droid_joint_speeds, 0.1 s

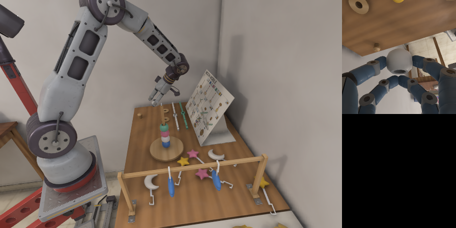R joints -12 33 103 33 71 128, 720 223 957, -44 43 -78, -70 -71 0, 35, tips 18 -25 146, 18 26 146, -18 4 146, -18 -7 146. Torso joints 387. Base. Camera 457 -575 1382, 35 77 -53, 89 -45 -8

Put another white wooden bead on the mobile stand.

[0.47, -0.44, 0.20, -0.07, 0.28, 0.10, 0.84, 0.000, 0.000, 0.000, 0.000, 0.000, 0.000, 0.000, 0.000, 0.000, 0.000, 0.000, 0.000, 0.000, 0.000, 0.000, 0.00]
